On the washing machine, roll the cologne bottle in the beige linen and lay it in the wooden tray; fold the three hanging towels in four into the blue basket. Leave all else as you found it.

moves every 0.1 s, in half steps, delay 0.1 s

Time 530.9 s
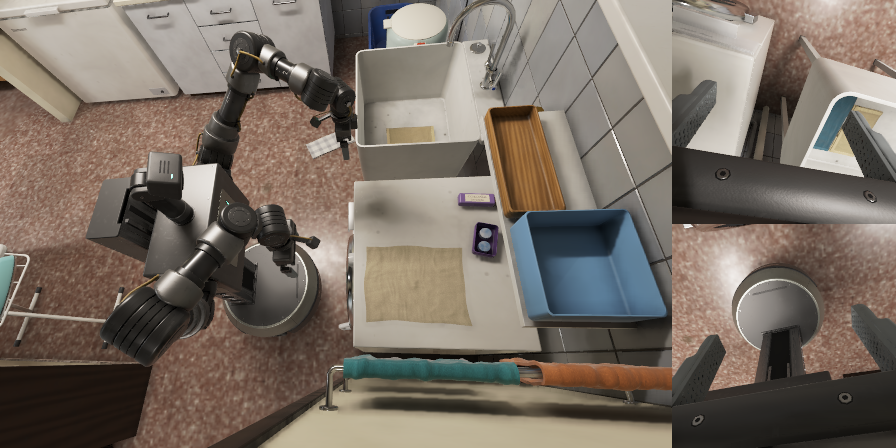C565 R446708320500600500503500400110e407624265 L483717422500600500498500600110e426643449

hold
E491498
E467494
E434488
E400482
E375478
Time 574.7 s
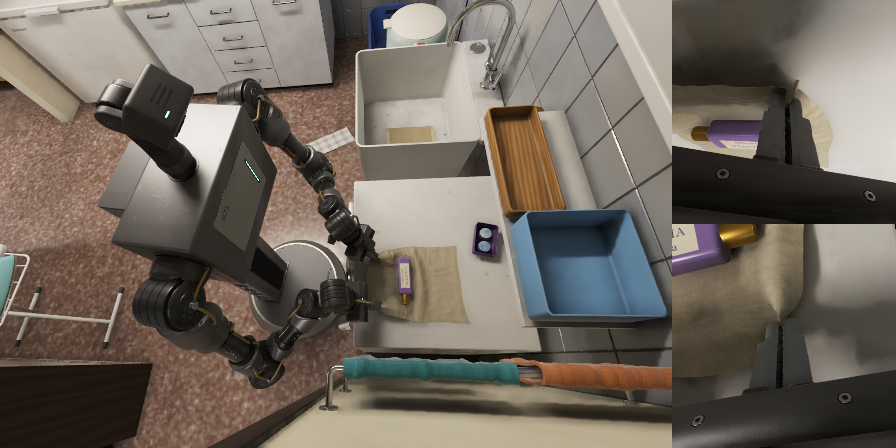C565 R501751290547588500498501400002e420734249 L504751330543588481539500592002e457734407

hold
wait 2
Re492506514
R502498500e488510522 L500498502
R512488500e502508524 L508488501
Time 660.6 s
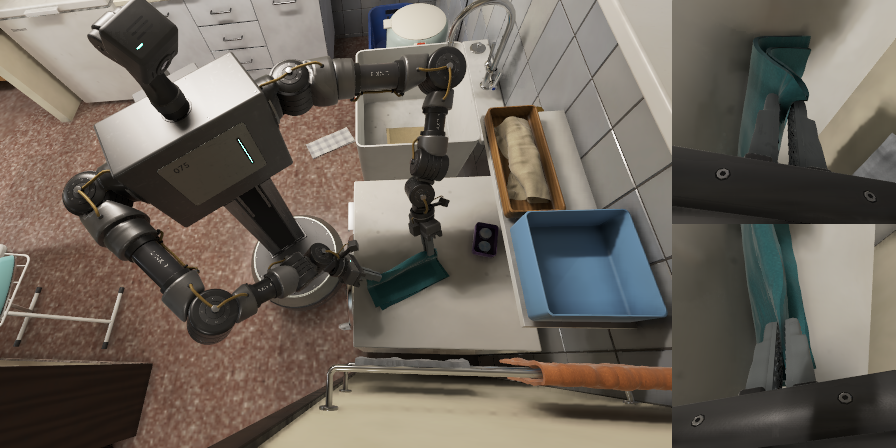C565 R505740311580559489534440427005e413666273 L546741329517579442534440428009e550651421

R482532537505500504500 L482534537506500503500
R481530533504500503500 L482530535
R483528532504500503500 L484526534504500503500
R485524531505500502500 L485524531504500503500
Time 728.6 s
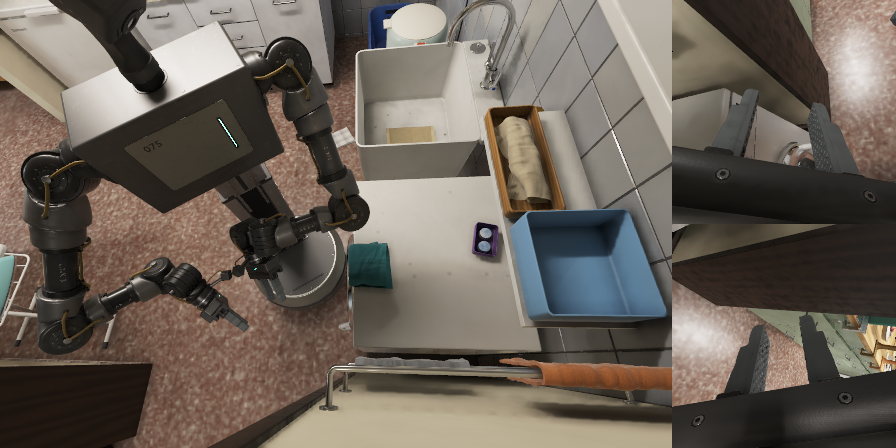C565 R408725273564559450546419464028e314676270 L431725292529560425419557515048e486691346

L530506503502470521504
L535506503502468521500
L538508504502466521504
L538508506502466521500
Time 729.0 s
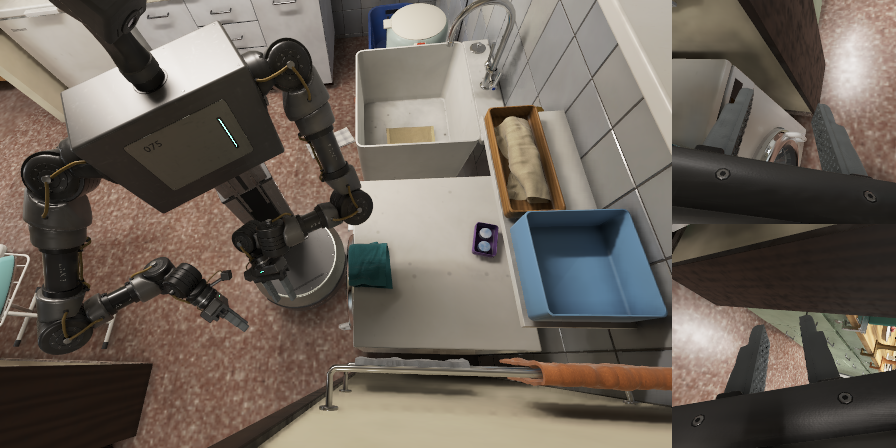C565 R408725273564559450546419464028e314676270 L437726292534566433410544498056e488694352

L542510508502466521504
L542510508502466521500
L545512509502466521504
L546514511502464521500
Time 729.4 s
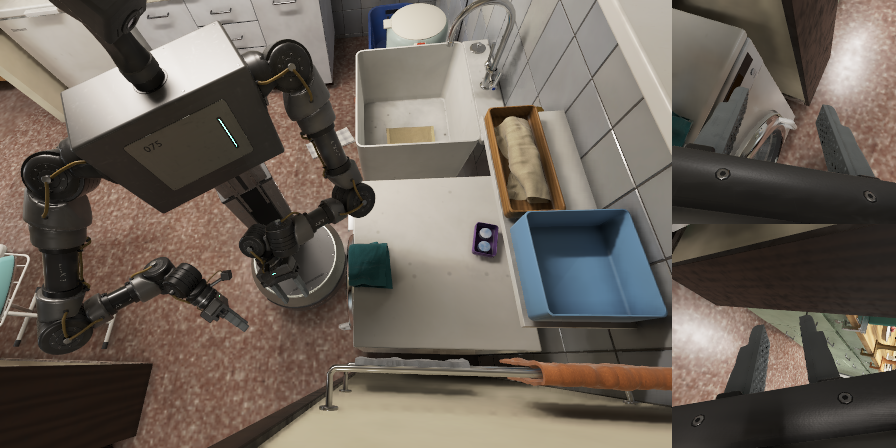C565 R408725273564559450546419464028e314676270 L445729293538572442408531477064e490698359

L549514514501464520504
L550516515503464519500
L551514517502464517504
L552516519502462517500
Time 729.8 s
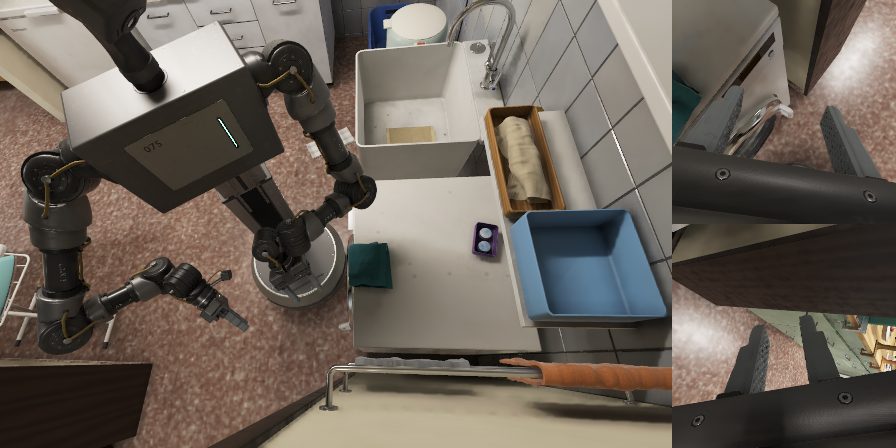C565 R408725273564559450546419464028e314676270 L454731296541578453412519456072e491701367

L553516521501462515504
L552516524501462515500
L553516525500464513504
L552516528500464513500
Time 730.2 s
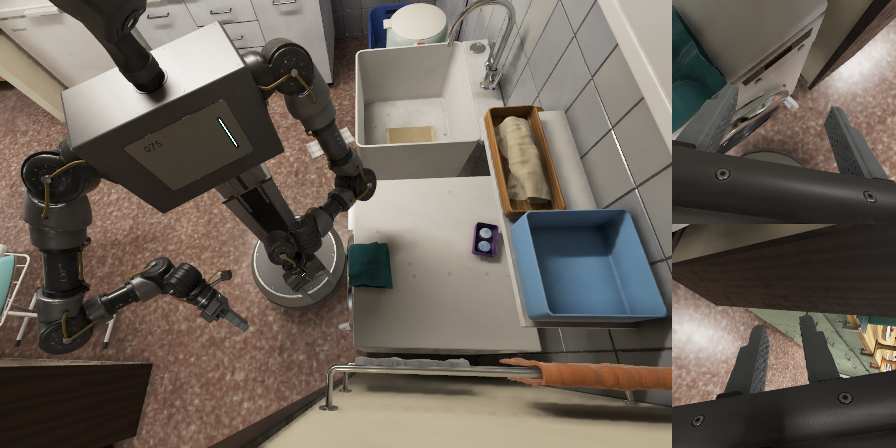C565 R408725273564559450546419464028e314676270 L464735300542583464425510435080e491704374

L552516528499464512504
L552516528501464511500
L551516531500466509503
L549516532500466509500
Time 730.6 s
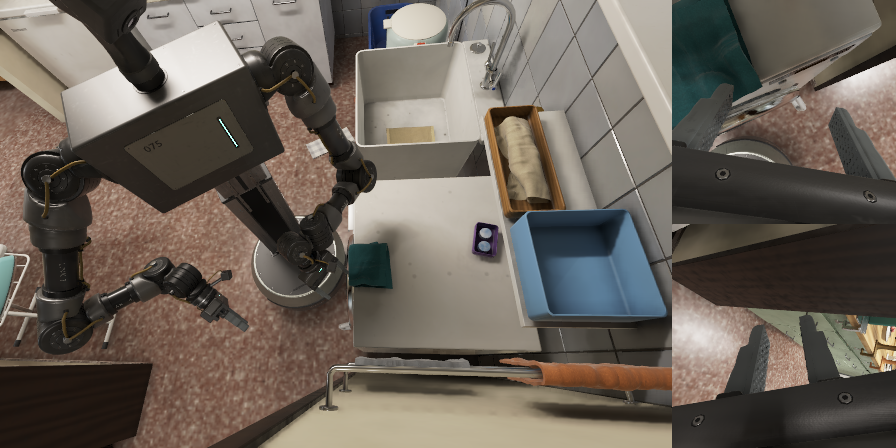C565 R408725273564559450546419464028e314676270 L475738305543587475442505419087e492705382

L548514534499468507503
L548514534499468507500
L545512533501470506503
L543512532501470506500
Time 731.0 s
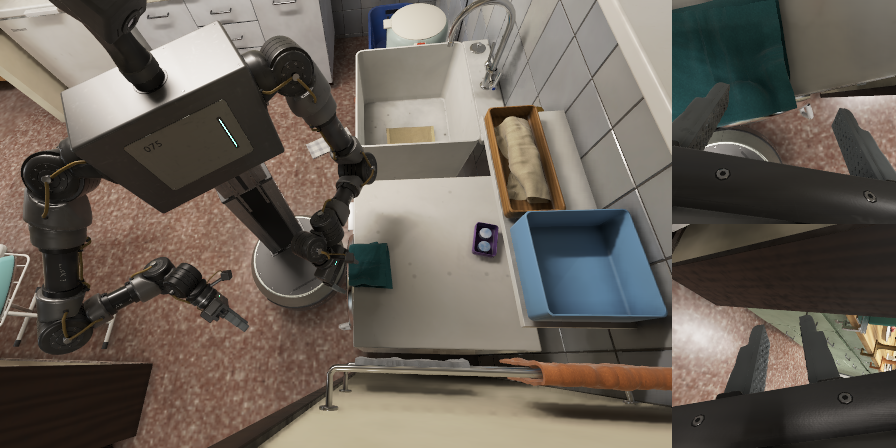C565 R408725273564559450546419464028e314676270 L484741312542589483460502408093e493706389

L541510533500472504503e511498528
L539510534499474503500
L538508532499476503500
L536510533500476504500
